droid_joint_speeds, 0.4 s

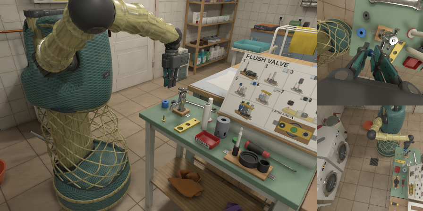R joints 123 25 70 120 113 72 19, 551 46 170, 1 0 -100, 92 -38 1, 15. Torso joints 514. Camera 880 -894 587, -33 81 -48, 92 40 3

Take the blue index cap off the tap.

[-0.32, 0.02, -0.09, 0.20, -0.44, -0.13, -0.97, 1.00, 0.003]
